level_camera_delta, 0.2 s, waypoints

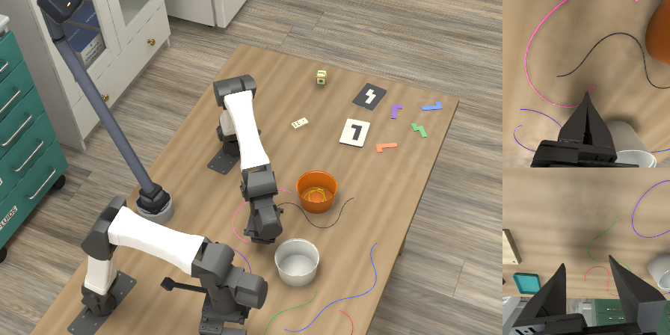R -183 1389 735, 5 100 -2, 19 1 98, 75. L -57 1489 1066, 2 100 4, 98 -1 -20, 0. Camera 2318, -5 76 65, 100 7 0

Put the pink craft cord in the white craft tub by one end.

R500500500500500500500 L501464496490500497500
